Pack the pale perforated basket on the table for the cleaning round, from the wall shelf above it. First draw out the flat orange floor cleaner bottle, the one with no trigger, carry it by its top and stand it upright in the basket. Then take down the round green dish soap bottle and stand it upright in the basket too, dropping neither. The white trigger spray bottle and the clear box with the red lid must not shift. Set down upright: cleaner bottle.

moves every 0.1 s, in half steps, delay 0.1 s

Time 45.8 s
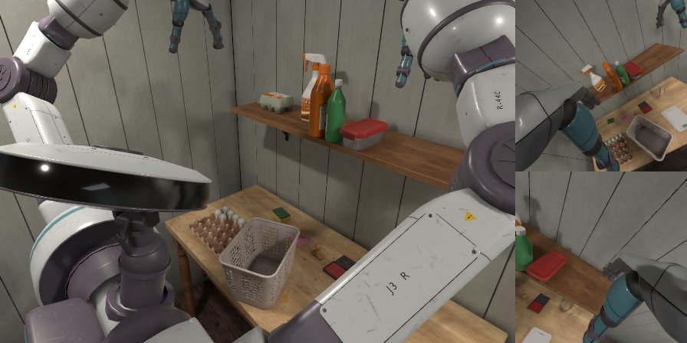C527 R595535443500600499579501561119t521486652i530630654m506630655e575546333 L458517490500600500421500439119t521514652i530370654m506370654e353536452

hold
L504500505499498498500t500497501i500503501m500504500
L513502510498496494500t500493501i500507501m500507500
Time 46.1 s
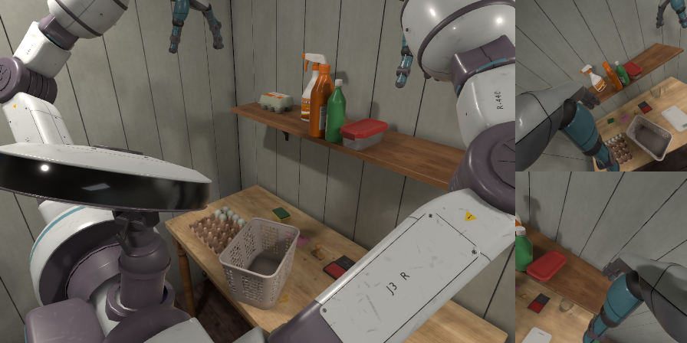C527 R595535443500600499579501561119t521486652i530630654m506630655e575546333 L458517490500600500421501439119t521513652i530370654m506370654e353536452

L523506519494494491500t500490501i500510501m500510500
L535508527490492487500t500489500i500510500m500511500
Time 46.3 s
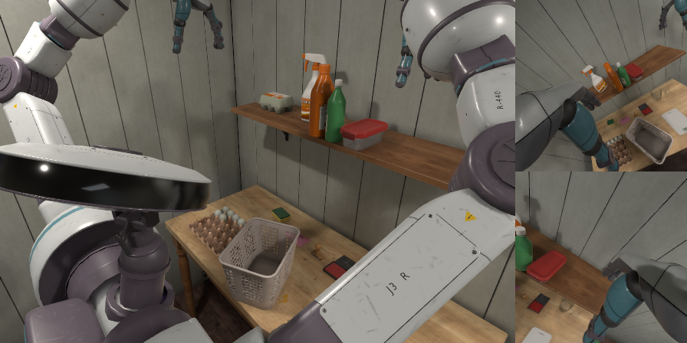C527 R595535443500600499579501561119t521486652i530630654m506630655e575546333 L460517491503600499422502437112t522508653i530376655m506375654e353536452

L548510539488488481500t500490500i500510500m500511500
L558512546486484476500t500490500i500510500m500511500
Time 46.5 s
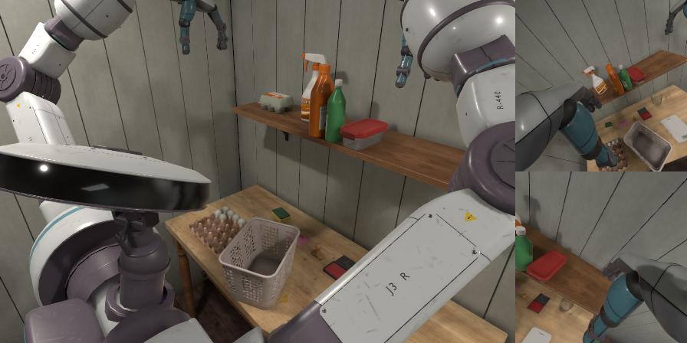C527 R595535443500600499579501561119t521486652i530630654m506630655e575546333 L464518494508600495424503435098t522501653i530383655m506382654e355536454

L564516552485482474500t500490500i500510500m500511500
L565516553484482472500t500494500i500503500m500505500
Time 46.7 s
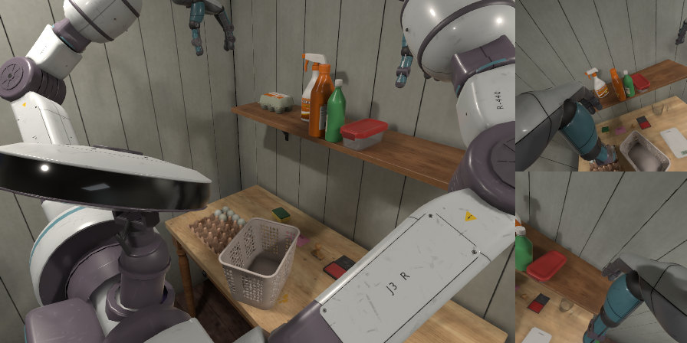C527 R595535443500600499579501561119t521486652i530630654m506630655e575546333 L471519499518598490429506430085t522495653i530390655m506389654e357537456

L567516553483482470500t500495500i500504500m500505500
L569516552483482470500t500499500i500500499m500501500
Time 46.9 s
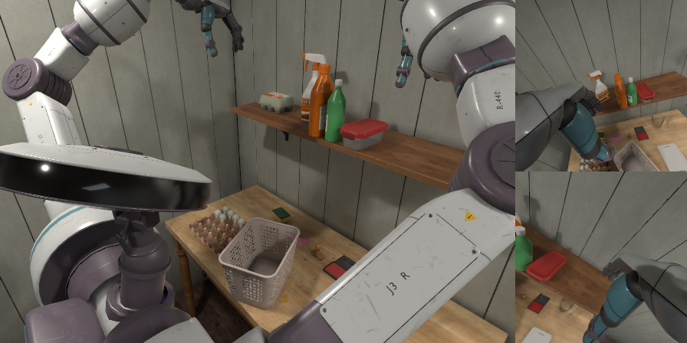C527 R595535443500600499579501561119t521486652i530630654m506630655e575546333 L477520504525596487433507426078t522491653i530393655m506393654e359538458

L569518552483482470500t500492500i500506500m500503500
L569518554483480470500t500499500i500501500
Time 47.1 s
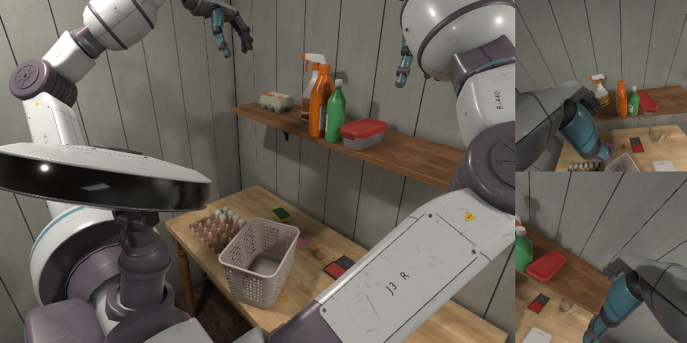C527 R595535443500600499579501561119t521486652i530630654m506630655e575546333 L487522510539590482441509420075t522490653i530394654m506395654e361539461

L569518554483480470500t500497500i500503500
L569518552483482470500t500502500i500500499
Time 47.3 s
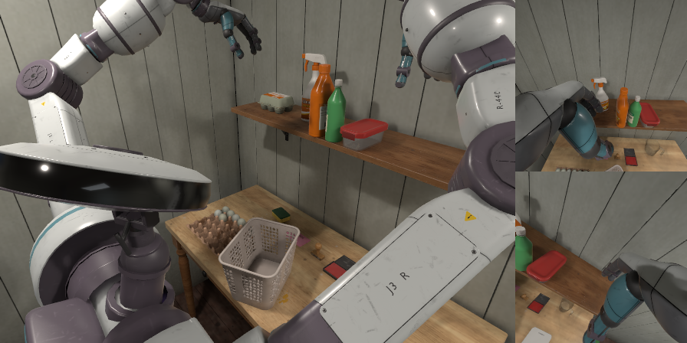C527 R595535443500600499579501561119t521486652i530630654m506630655e575546333 L495523516549585479447510415070t522487653i530396655m506396655e364540463

L571520551483482470500i501500500
L571520551483480470500i500499500
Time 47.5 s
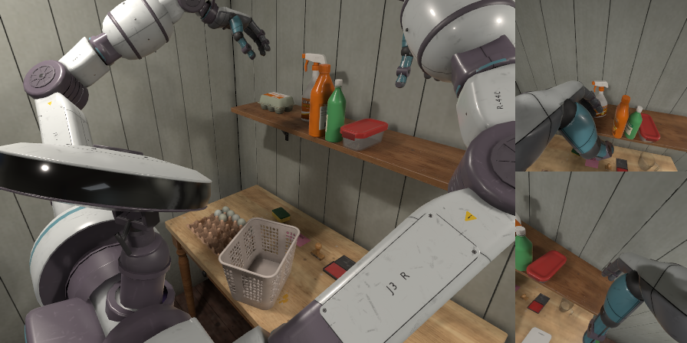C527 R595535443500600499579501561119t521486652i530630654m506630655e575546333 L501525520557579478452509413070t522487653i530397654m506396655e366541465

L574520550483480470500
L578522548483480470500
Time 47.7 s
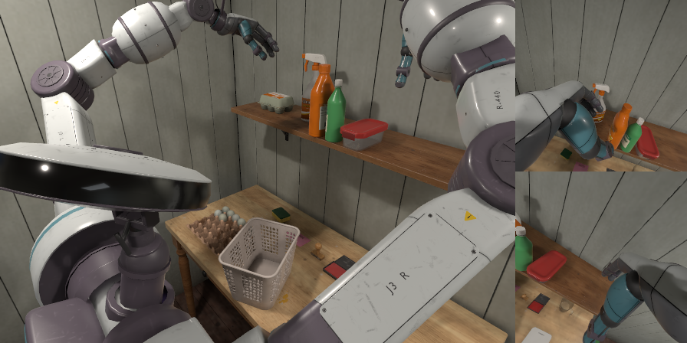C527 R595535443500600499579501561119t521486652i530630654m506630655e575546333 L511527527568569477461508408071t522488653i530396654m506396655e369541467

L581524545484482472500
L581526540485482474500
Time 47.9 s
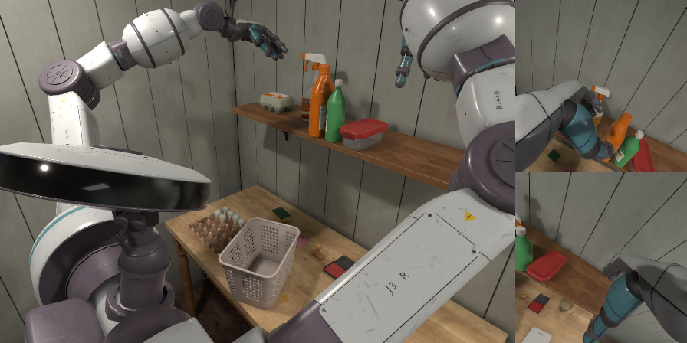C527 R595535443500600499579501561119t521486652i530630654m506630655e575546333 L520529532576561477468505405071t522488653i530396654m506396655e373541469

L574524533486484477500
L563522522491488482500
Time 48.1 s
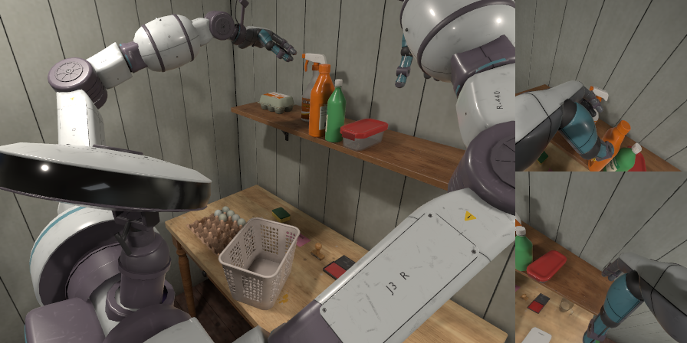C527 R595535443500600499579501561119t521486652i530630654m506630655e575546333 L527530535581554478472503404071t522488653i530396654m506396655e378540471

L550518512495492489500
L536514503498496494500
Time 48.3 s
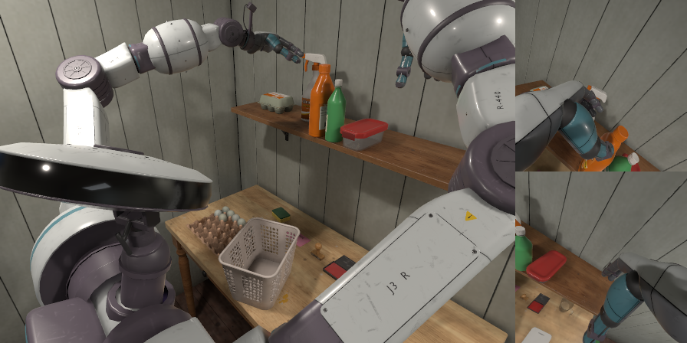C527 R595535444500600499579501561119t521486652i530630654m506630655e575546333 L534533538585548480477501403071t522488653i530396654m506396655e383539471

L519508499498498496500
L506504500
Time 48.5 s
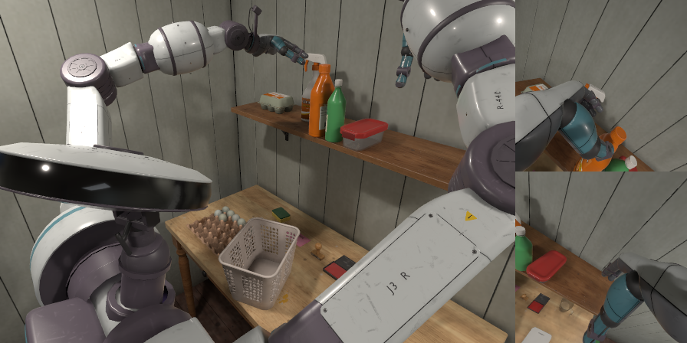C527 R595535443500600499579501561119t521486652i530630654m506630655e575546333 L538534539587546480478500402071t522488653i530396654m506396655e386538472

hold
hold
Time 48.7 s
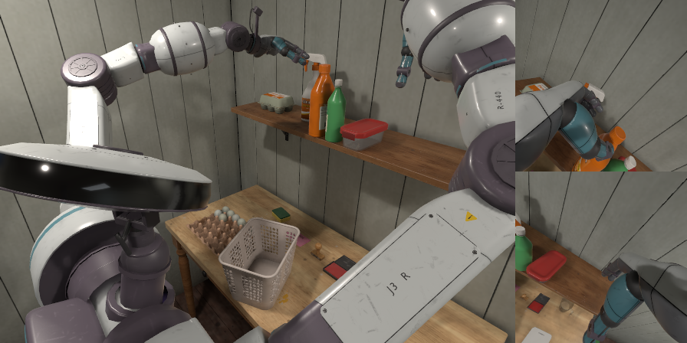C527 R595535443500600499579501561119t521486652i530630654m506630655e575546333 L539534539587545481478500402071t522488653i530396654m506396655e386537472

L502500499
L510504498
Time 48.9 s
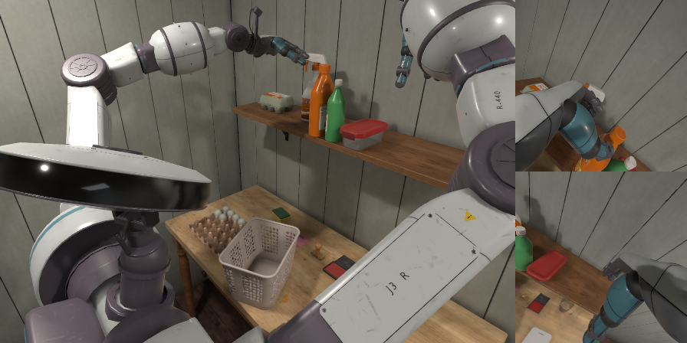C527 R595535443500600499579501561119t521486652i530630654m506630655e575546333 L539535539587545481478500402071t522488653i530396654m506396655e386537471

L519508494
L531514492
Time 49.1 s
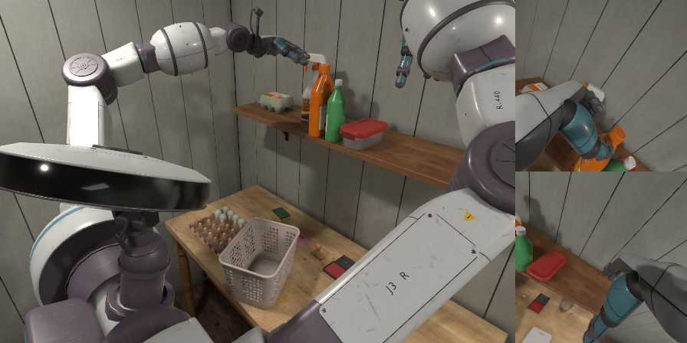C527 R595535443500600499579501561119t521486652i530630654m506630655e575546333 L540535538587545481479500402071t522488653i530396654m506396655e387537471

L539516489
L543518489
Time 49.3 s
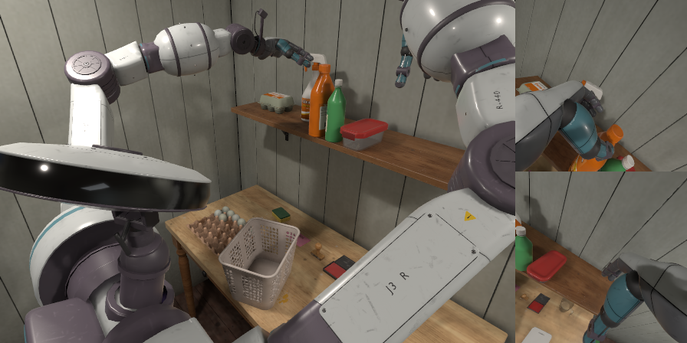C527 R595535443500600499579501561119t521486652i530630654m506630655e575546333 L544537537587545481478500402071t522488653i530396654m506396655e389536471

L545520488
L545520488
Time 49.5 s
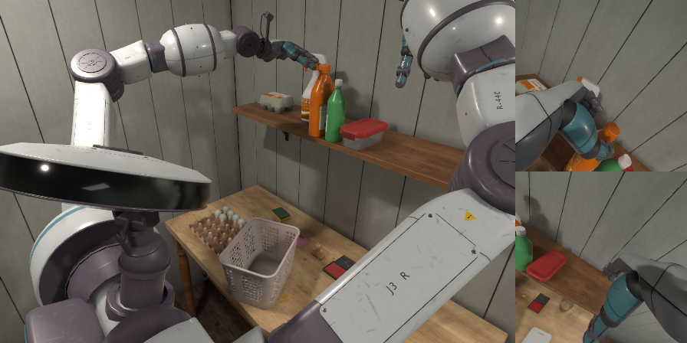C527 R595535443500600499579501561119t521486652i530630654m506630655e575546333 L549539536587545481478500402071t522488653i530396654m506396655e393535471

L540518488
L533514491
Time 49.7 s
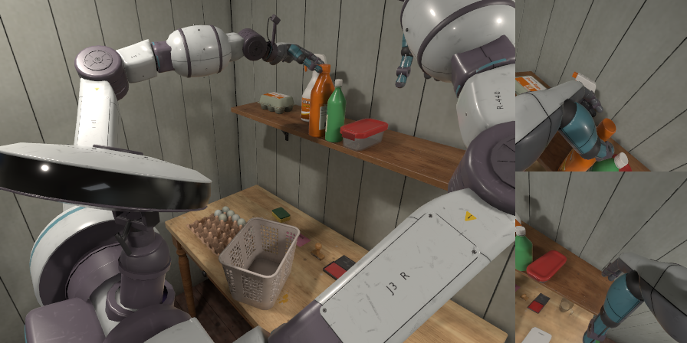C527 R595535443500600499579501561119t521486652i530630654m506630655e575546333 L552540535587545481478500402071t522488653i530396654m506396655e396533471

L521510494
L509504496
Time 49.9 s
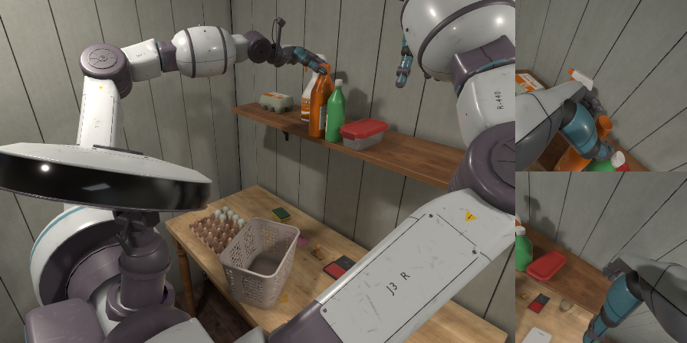C527 R595535443500600499579501561119t521486652i530630654m506630655e575546333 L557542534587545481478500402071t522488653i530396654m506396655e400532470

L502502499
hold
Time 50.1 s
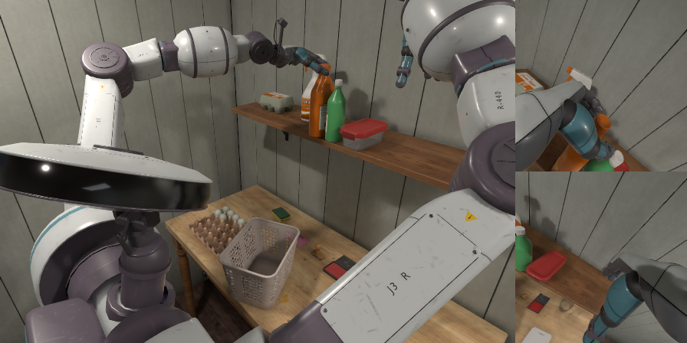C527 R595535443500600499579501561119t521486652i530630654m506630655e575546333 L558543533587545481478500402071t522488653i530396654m506396655e401531470

hold
Lt500498500i500502500m500502500
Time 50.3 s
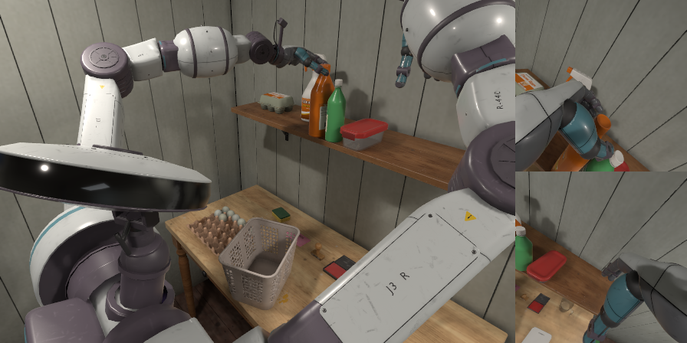C527 R595535443500600499579501561119t521486652i530630654m506630655e575546333 L558543533587545481478500402071t522488653i530396654m506396655e401531470

Lt500495500i500505500m500505500
Li500505500m500505500
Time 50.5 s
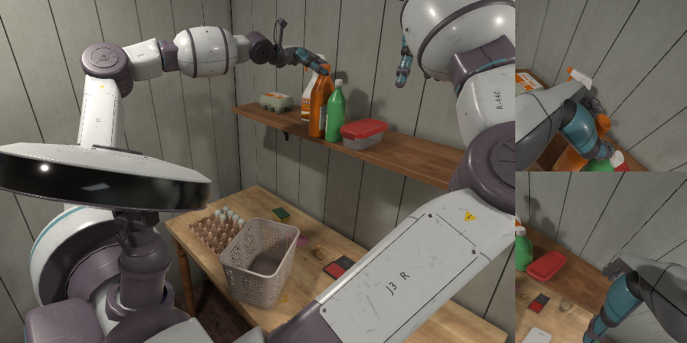C527 R595535443500600499579501561119t521486652i530630654m506630655e575546333 L558543533587545481478500402071t522488653i530396654m506397655e401531470

Lt500495500i500505500m500505500
Lt500496500i500505500m500505500
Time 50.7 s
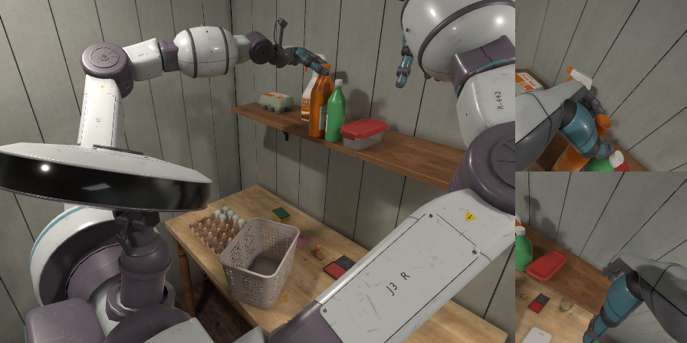C527 R595535443500600499579501561119t521486652i530630654m506630655e575546333 L558543533587545481478500402063t522484653i530401654m506401655e401531470

Lt500496500i500505500m500505500
Lt500496500i500505500m500505500
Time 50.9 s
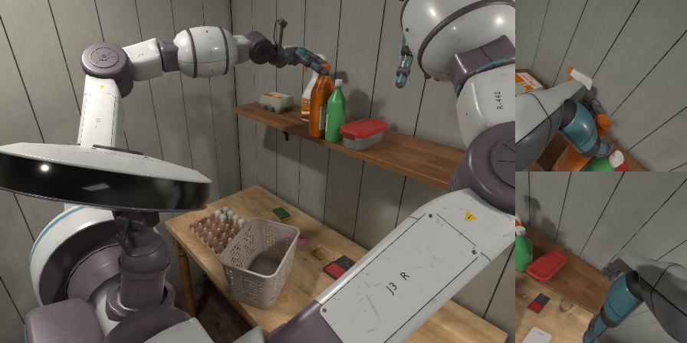C527 R595535443500600499579501561119t521486652i530630654m506630655e575546333 L558543533587545481478500402057t522481653i530404654m506404655e401531470

Lt499496500i500504500m500505500
Lt499496500i500504500m500505500
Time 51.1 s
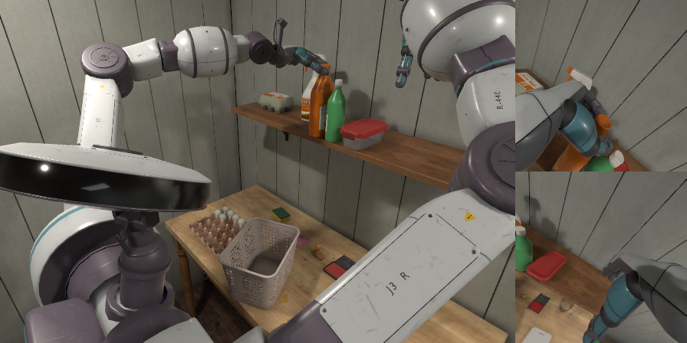C527 R595535443500600499579501561119t521486652i530630654m506630655e575546333 L558543533587545481478500402052t522479653i530407654m506407655e401531470

Lt500496500i500504500m500505500
Lt500496500i500504500m500505500
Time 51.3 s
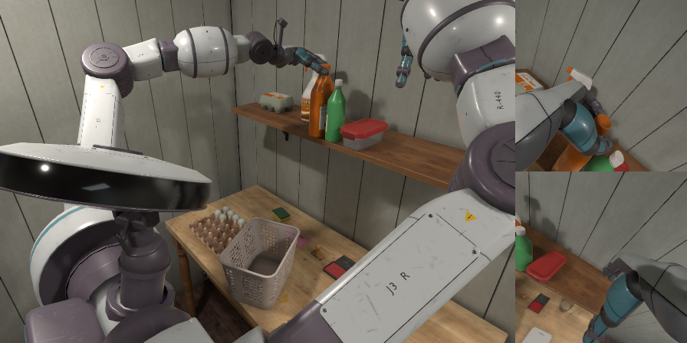C527 R595535443500600499579501561119t521486652i530630654m506630655e575546333 L558543533587545481478500402048t521477653i530409654m506410655e401531470

Lt500496500i500504500m500505500
Lt500496500i500504500m500505500
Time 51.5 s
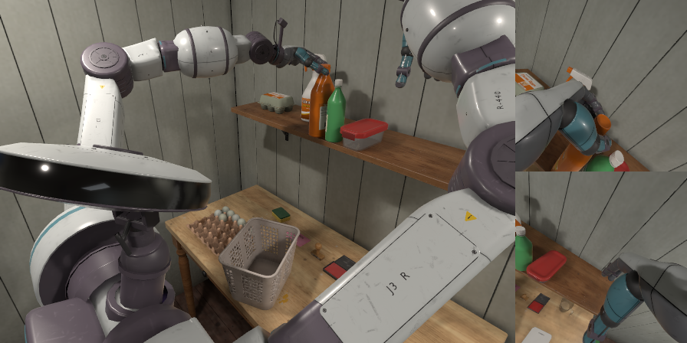C527 R595535443500600499579501561119t521486652i530630654m506630655e575546333 L558543533587545481478500402041t521474653i530412654m506414655e401531470

Lt500495500i500504500m500505500
Lt500495500i500504500m500500499
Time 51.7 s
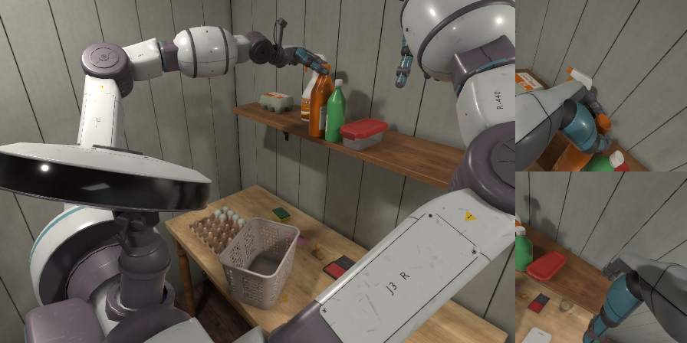C527 R595535443500600499579501561119t521486652i530630654m506630655e575546333 L558543534587545481478500402037t521472653i530414654m506416655e401531470

Lt500500499i500504501m500499500
Lt500498499i501500500m500502499
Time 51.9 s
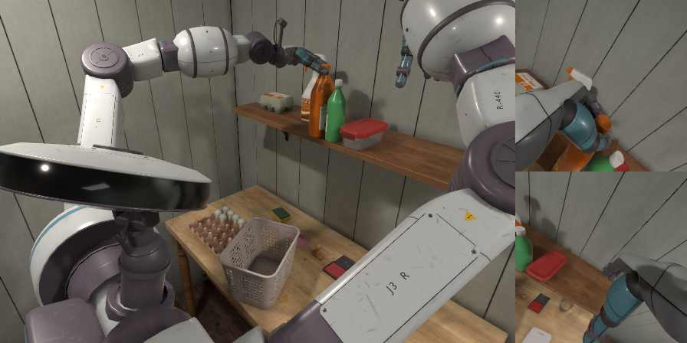C527 R595535443500600499579501561119t521486652i530630654m506630655e575546333 L558543534587545481478500402035t521471654i530416654m506416655e401531470

Lt501488497i500506498m500507498
Lt502476494i500514495m500510497
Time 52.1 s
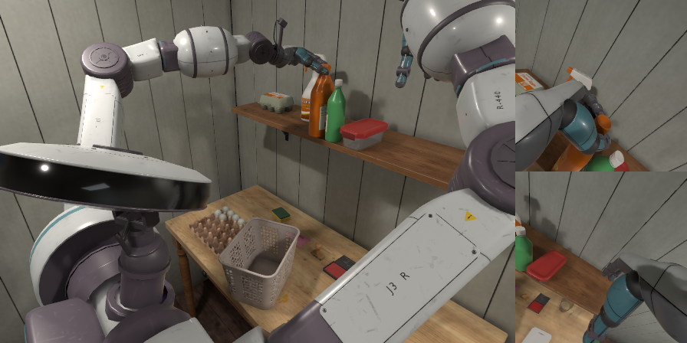C527 R595535443500600499579501561119t521486652i530630654m506630655e575546333 L558543534587545481478500402036t521472653i530416655m506415655e401531470

Lt503469491i499519494m500511496
Li499517495
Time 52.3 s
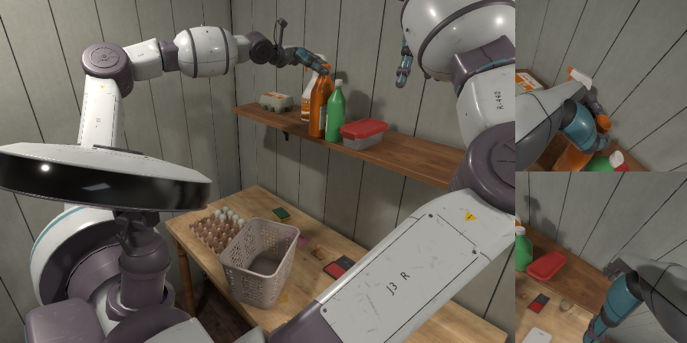C527 R595535443500600499579501561119t521486652i530630654m506630655e575546333 L558543533587545481478500402032t521469653i530418654m506417654e401531470

hold
hold
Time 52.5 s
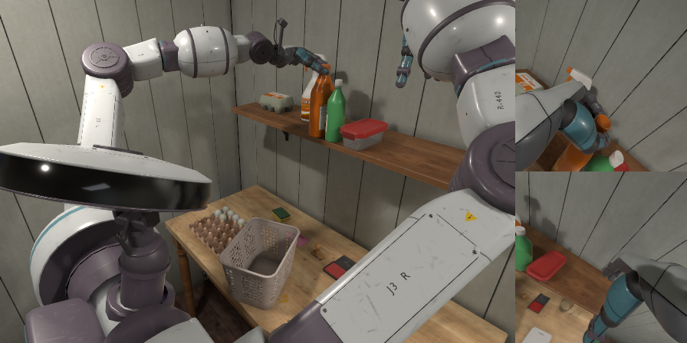C527 R595535443500600499579501561119t521486652i530630654m506630655e575546333 L558543533587545481478500402031t521469653i529418654m506416654e401531470

Lm500512497
L498498501
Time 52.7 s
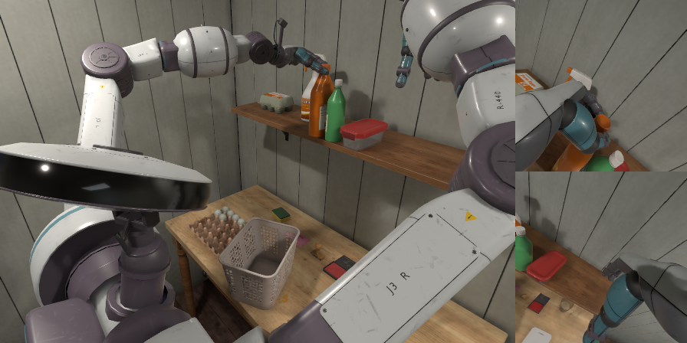C527 R595535443500600499579501561119t521486652i530630654m506630655e575546333 L558543533587545481478500402031t521469653i529418654m506416654e401531470

L496490500
L494482500
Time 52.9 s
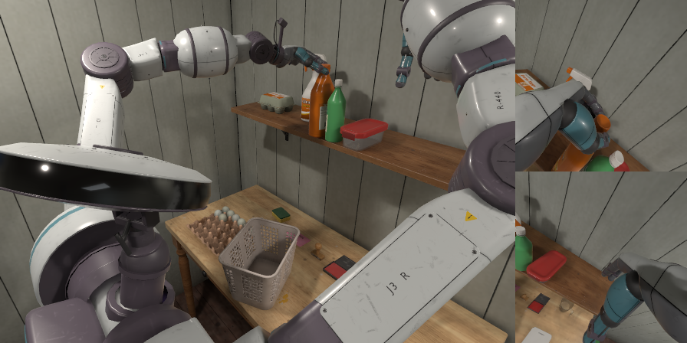C527 R595535443500600499579501561119t521486652i530630654m506630655e575546333 L558543534587546481478500402031t521469653i529418654m506417655e401531470

L487474499
L476468495
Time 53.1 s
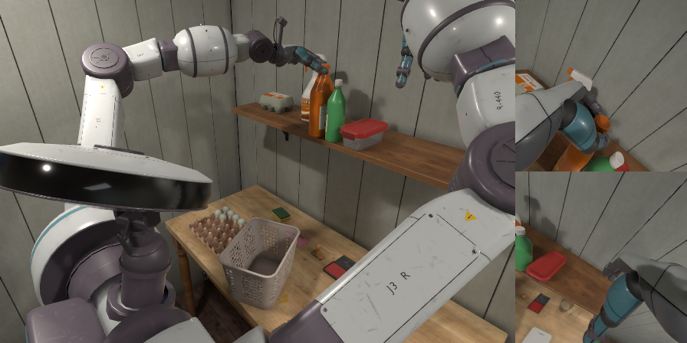C527 R595535444500600499579501561119t521486652i530630654m506630655e575546333 L557542534587546481479500402031t520468653i529418654m505417655e401531470

L459474491e466496490
L443480489e452500489
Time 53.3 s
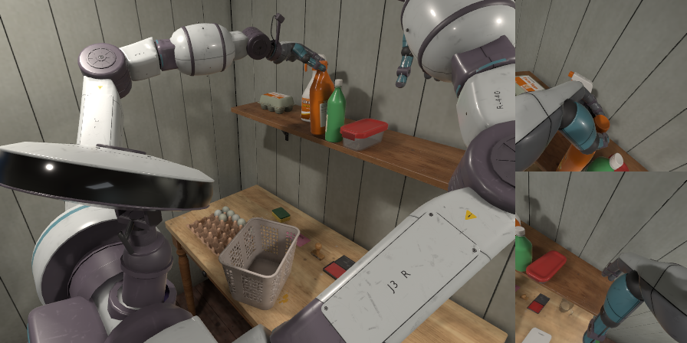C527 R596535444500600499579501561119t521486652i530630654m506630655e575545333 L554539534587545481479500402031t519468652i529418654m505416655e399531470

L432484482e438506491
L427490476e431510489
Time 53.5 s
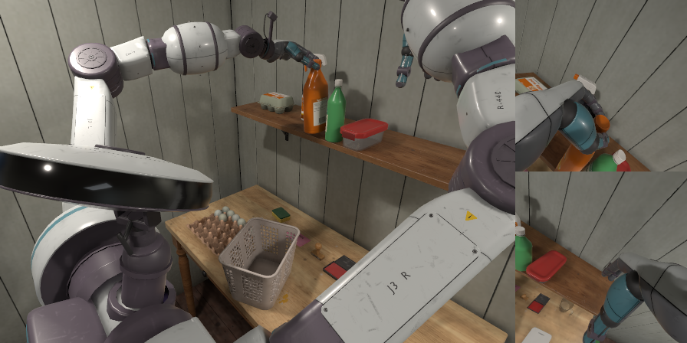C527 R595535444500600499579501561119t521486652i530630654m506630655e575546333 L550538533587545481479500402031t519468652i529418654m505416655e394531468

L427496465t506471492m501513495e424510483
L429502453
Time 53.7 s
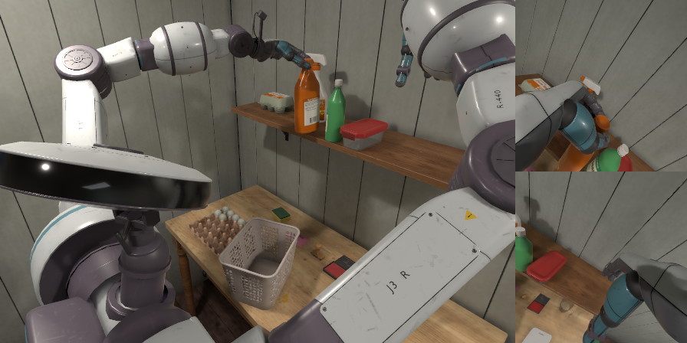C527 R595535444500600499579501561119t521486652i530630654m506630655e575545332 L540537530587545481479500402031t519468652i529418654m505416655e386532467

L432504446500504500500
L433512441500510500500
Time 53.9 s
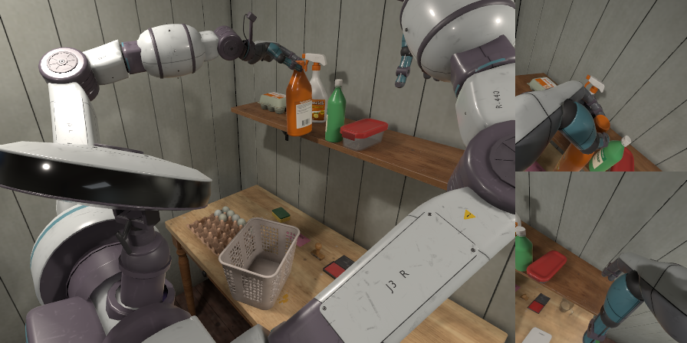C527 R595535444500600499579501561119t521486652i530630654m506630655e575545333 L533538525587545481479500402031t520468653i529418654m505417655e377533465

L435528442501514502500
L439542447499518503500
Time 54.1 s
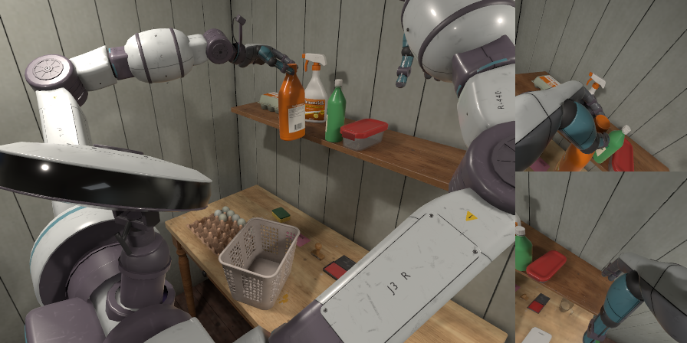C527 R595535443499600499579501561119t521486652i530630654m506630655e575545333 L526540518587545478475501403031t520468653i529418654m505417655e368537464

L445556449498524501500
L450568451498530501500
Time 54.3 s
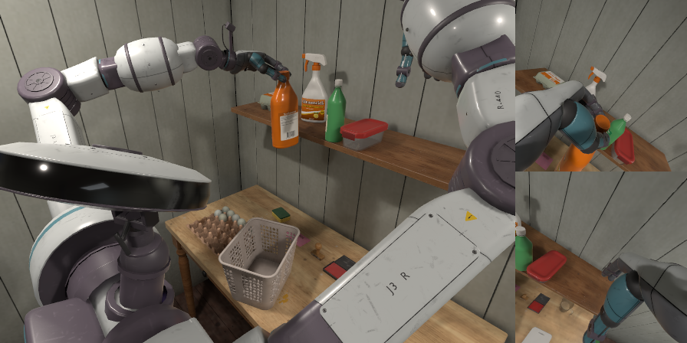C527 R595535443500600499579501561119t521486652i530630654m506630655e575545333 L519546513585546473469500405031t520468653i529418654m505417655e360545465

L455578454500534500500
L460580456500536500500
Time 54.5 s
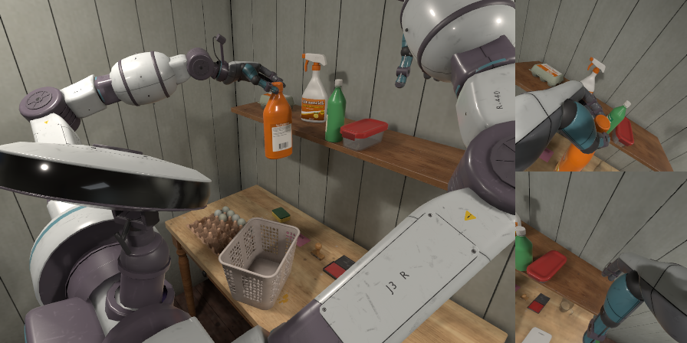C527 R595535444500600499579501561119t521486652i530630654m506630655e575546333 L514554507581546463459500409031t520469653i529418654m505417655e354558469

L464584454498536501500
L466584453498538501500
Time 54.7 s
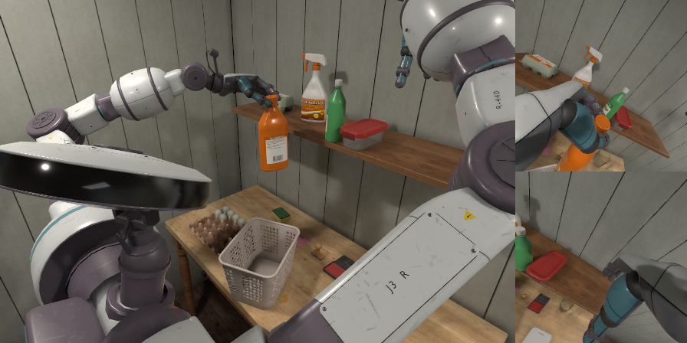C527 R595535444500600499579501561119t521486652i530630654m506630655e575546333 L510563502576546454448500415031t520469653i529418654m505417655e350574474

L466588453500538500500
L465588456499536498500
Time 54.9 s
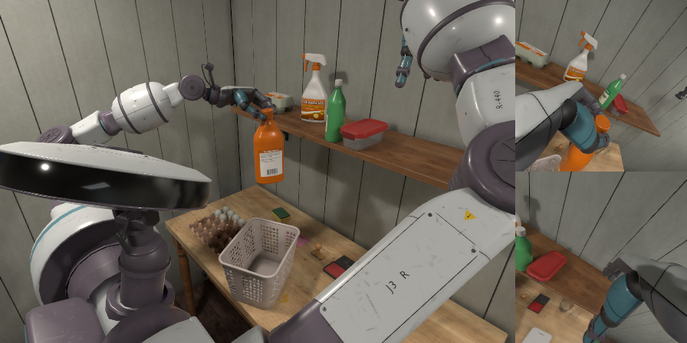C527 R595535444500600499579501561119t521486652i530630654m506630655e575545333 L506573497569546444437500422031t520468653i529418654m505417655e349588477

L466592460497534499500
L470594463498532501500
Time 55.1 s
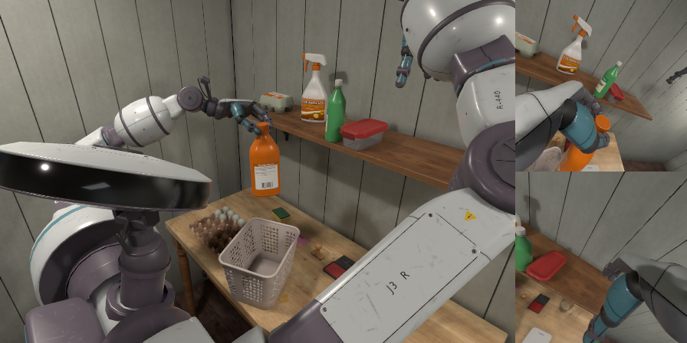C527 R595535444500600499579501561119t521486652i530630654m506630655e575545333 L503580493564546438430501428031t520469653i529418654m505417655e348602478

L473596466500530500500
L476596469500526500500
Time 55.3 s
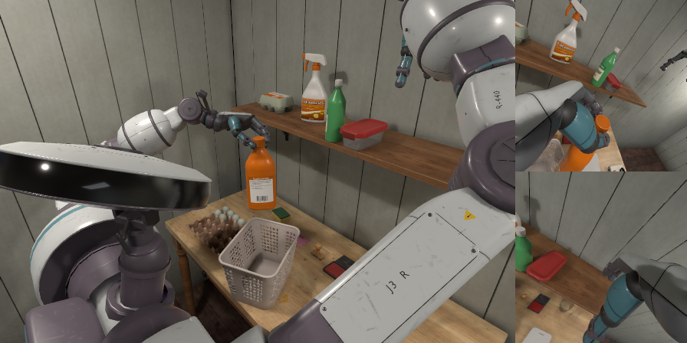C527 R595535444500600499579501561119t521486652i530630654m506630655e575546333 L500591489556545431423500437031t520468653i529418654m505417655e348614478

L480598473500522500500
L485600478498518501500
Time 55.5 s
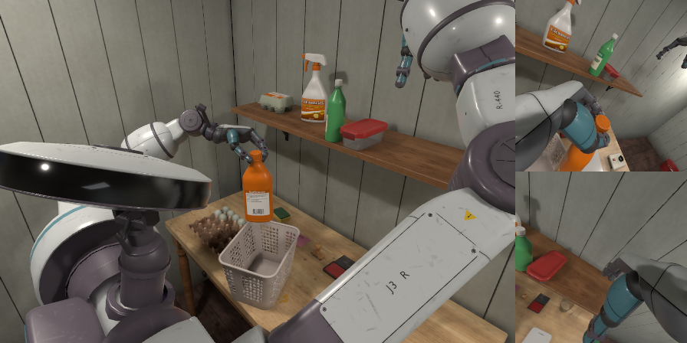C527 R595535444500600499579501561119t521486652i530630654m506630655e575546333 L497604485549545425416501446031t520469653i529418654m505417655e349626477

L487594484499514503500
L491582489501508502500
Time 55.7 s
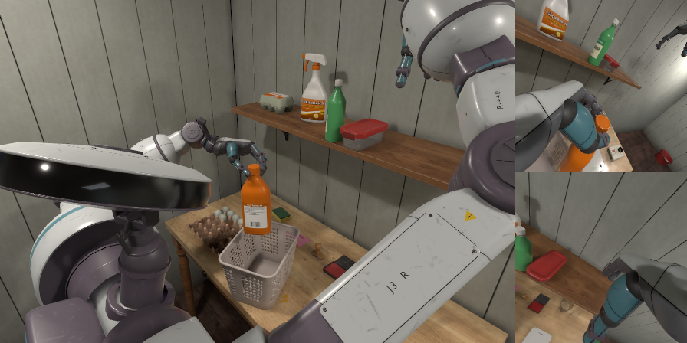C527 R595535444500600499579501561119t521486652i530630654m506630655e575546333 L495615483544545422413500451031t520469653i529418654m505417655e349635475

L495566493500504500500e495542483
L497552497e497530486
